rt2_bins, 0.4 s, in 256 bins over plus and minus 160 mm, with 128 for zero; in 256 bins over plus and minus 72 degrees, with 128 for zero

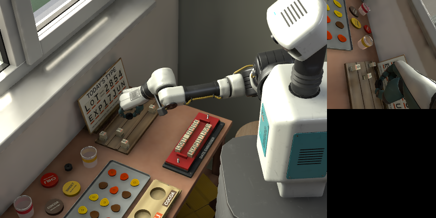R 440 -456 104, 13 -33 -94, 98 18 7, 11, tips 14 29 124, 15 65 125, 6 45 63, -10 43 56, -22 42 51. Base. Camera 333 821 1275, -1 -74 -67, -100 2 -1

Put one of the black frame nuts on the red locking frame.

0 127 128 148 128 129 128 255 128 128 128 128 128 128 128 128 128 128 128 128 128 128 128 128 128 128
